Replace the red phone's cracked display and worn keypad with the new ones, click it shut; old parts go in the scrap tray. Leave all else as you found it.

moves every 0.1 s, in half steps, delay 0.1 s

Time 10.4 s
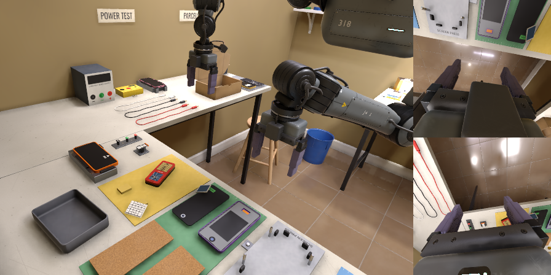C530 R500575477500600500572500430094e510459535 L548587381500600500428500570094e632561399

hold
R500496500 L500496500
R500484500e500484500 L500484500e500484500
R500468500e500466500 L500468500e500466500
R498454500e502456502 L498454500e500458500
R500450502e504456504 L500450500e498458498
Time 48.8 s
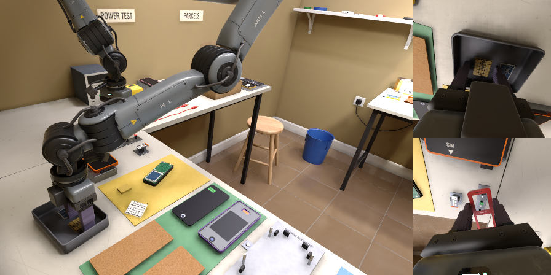C530 R432602449499600500408500540046e382494489 L434621357500600500421500562055e508534398

L500498500
L500494500e506500494
L500490500
L498482498
L500472502
L512454507504494496500
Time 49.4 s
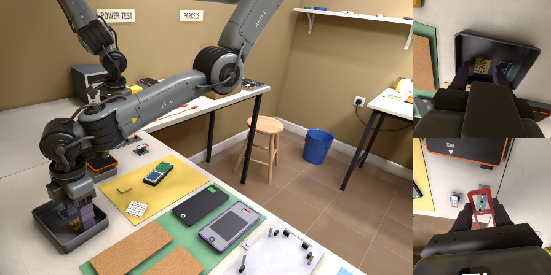C530 R432602449499600500408500540046e382494489 L433618357500600500421500562055e509535398

L532446511510486492500
L557458519516478491500
L583480526523472487500
L595498528525468485500
L589508526525470487500
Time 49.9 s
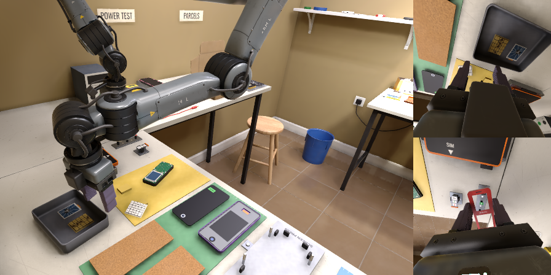C530 R432602449500600500408500540046e382494489 L448608362507599515411499546055e516540406

L571518525520476491500
L551526522514484495500
L527526515508492496500
L512520509502496498500
L502510504
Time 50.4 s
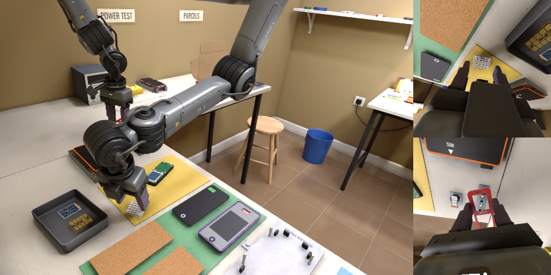C530 R432602449499600500408500540046e382494489 L463613367509595530405499530055e521543413

hold
hold
hold
L500510502502500498500
L500520504502500496500
L500522504
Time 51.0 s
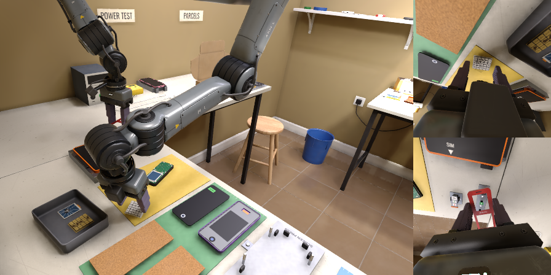C530 R432602449499600500408500540046e382494489 L463616368510595530405500530055e521543413

L502520506
L502516506
L502512504
hold
hold
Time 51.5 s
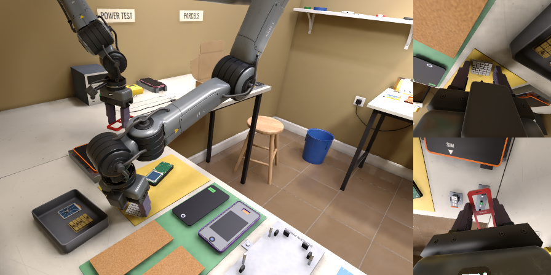C530 R432602449499600500408500540046e382494489 L463620369510595531405501530055e521543412

hold
L500500500500500500484
hold
hold
hold
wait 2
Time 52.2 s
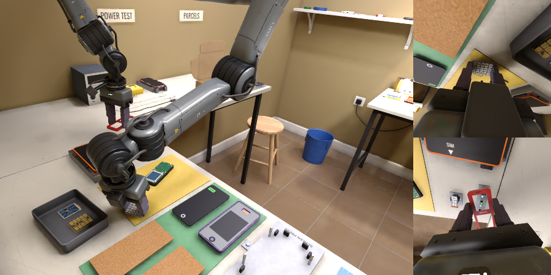C530 R432602449499600500408500540046e382494489 L463620369510595530405501530043e521543412

L500498500
L500494498500500500496
L498486498
L498476500500496500500
L501470514496482500500
L508470540492460502500
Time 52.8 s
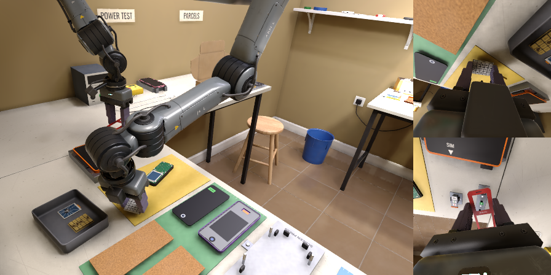C530 R432602449499600500408500540046e382494489 L463616369509595530404501527042e521543413

L513480563488442501500
L517492573486434499500
L517498575486432497500
L519502575486430497500
L519502573484430495500
